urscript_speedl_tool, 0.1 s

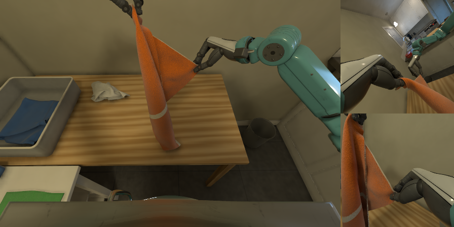R 85 308 411, -58 82 3, -30 -24 92, 0, tips 16 37 125, 21 50 126, 3 47 125. L -79 135 384, 38 91 15, -86 41 -32, 0, tips 15 -38 126, 21 -52 126, 5 -51 127. Base. Head 0 54. Camera 757, 0 81 58, 100 0 0

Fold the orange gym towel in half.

speedl(in_tool([0.006, 0.011, -0.098, -0.13, -0.29, -0.04]), a=5) # right
rq_move(255) # right
set_thumb([0.000, 0.000, 0.000]) # right
set_index([0.000, 0.000, 0.000]) # right
set_middle([0.000, 0.000, 0.000]) # right
speedl(in_tool([-0.035, 0.034, -0.015, 0.05, -0.21, -0.43]), a=5) # left
rq_move(255) # left
set_thumb([0.000, 0.000, 0.000]) # left
set_index([0.000, 0.000, 0.000]) # left
set_middle([0.000, 0.000, 0.000]) # left
set_base([0.000, 0.000, 0.00])
set_head([0.00, 0.00])
